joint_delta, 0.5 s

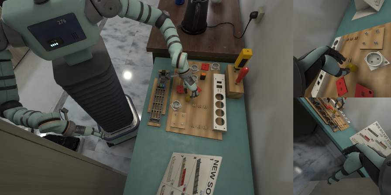R joints 34 29 -38 101 75 -82 12, 439 -50 109, 0 0 -100, 47 88 0, 81, tips 13 -10 103, 18 89 104, 3 90 105. L joints -1 59 -7 102 53 -69 59, 418 476 78, 0 1 -100, -94 -34 0, 24, tips 13 -21 104, 18 -58 105, 4 -57 105. Torso joints 370. Base. Camera 769 163 819, -50 12 -86, 38 92 -9

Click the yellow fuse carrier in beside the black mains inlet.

R500500500499500500500500t500500500 L505493493485495512489501t500501501i500500500m500500500 B500500500
